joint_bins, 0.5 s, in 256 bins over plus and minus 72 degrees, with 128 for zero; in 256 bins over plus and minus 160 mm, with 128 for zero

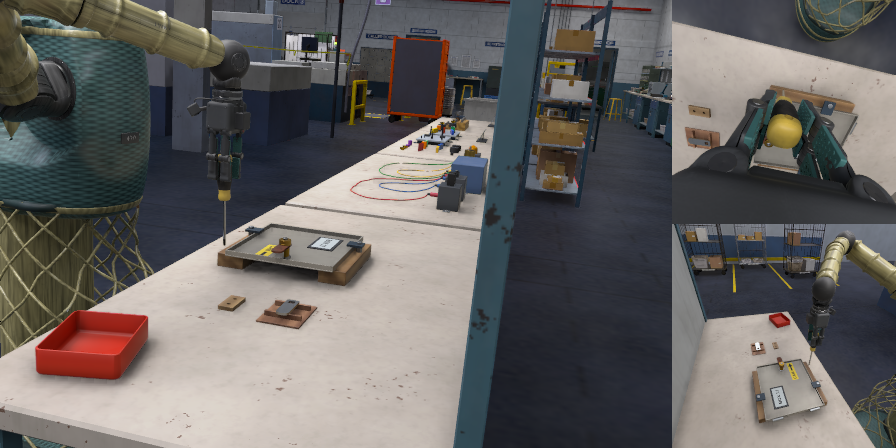R joints 126 43 60 121 -69 -75 60, 609 -130 205, -1 0 -100, -15 99 0, 31. Torso joints 645. Camera 1506 -1291 466, -45 86 -24, 87 48 7

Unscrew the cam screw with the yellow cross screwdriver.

139 121 122 116 141 127 197 1 127
